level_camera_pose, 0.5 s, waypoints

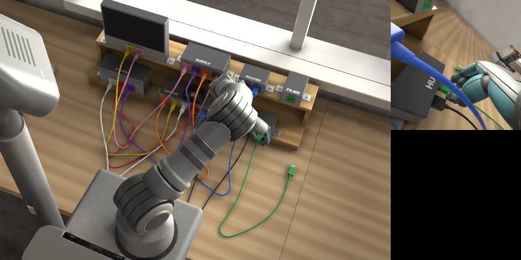R 235 1328 870, 11 99 5, 82 -7 -56, 9, tips 11 28 104, 22 50 106, 4 49 105. Base. Camera 2160, 3 83 56, 100 -4 0
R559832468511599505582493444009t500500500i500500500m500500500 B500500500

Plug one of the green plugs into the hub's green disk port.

R559832469511599505582493444000t504521492i497488496m500492496
